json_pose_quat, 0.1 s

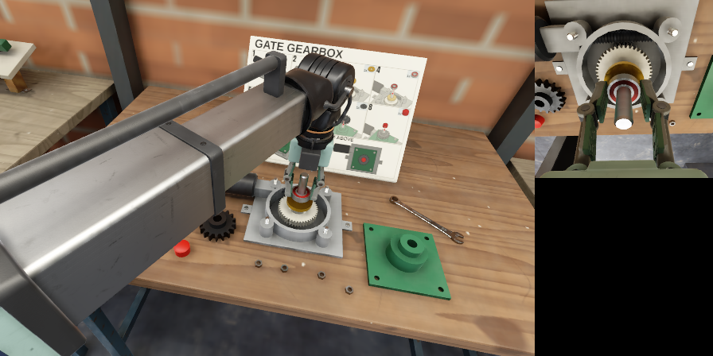R 775 31 89, 0 0 -100, 52 -86 0, 38. Base. Camera 384 -172 512, 59 44 -68, 64 -76 6
{"arm": {"position": [0.775, 0.031, 0.089], "rotation": [0.002, -0.963, -0.268, 0.001], "gripper": 0.038}, "base": [0.000, 0.000, 0.000]}

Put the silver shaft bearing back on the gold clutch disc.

{"arm": {"position": [0.775, 0.031, 0.076], "rotation": [0.001, -0.963, -0.268, 0.000], "gripper": 0.028}}
